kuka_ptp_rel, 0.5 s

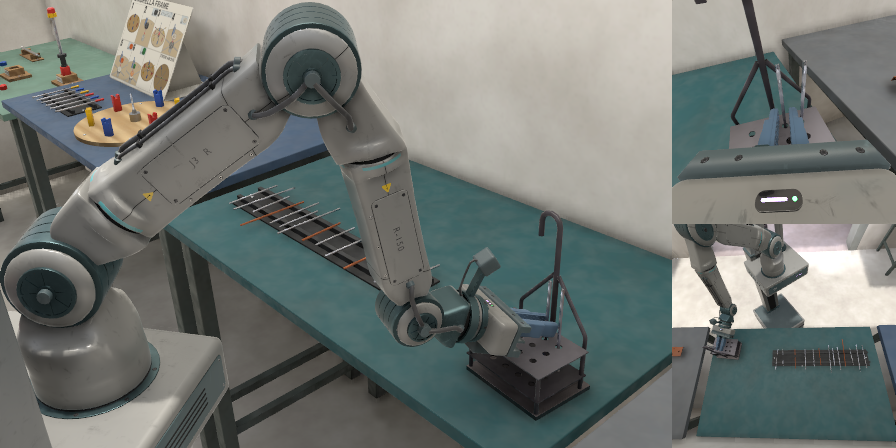R joints 74 48 6 122 -18 -56 -1, 330 -541 897, 56 -73 -39, -79 -61 0, 13. Torso joints 547. Base. Camera -561 -548 1522, 84 28 -46, 28 -96 -7

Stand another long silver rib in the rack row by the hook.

PTP_REL {A1 -2.00, A2 -4.75, A3 -1.93, A4 7.68, A5 -2.20, A6 -1.93, A7 -4.89}
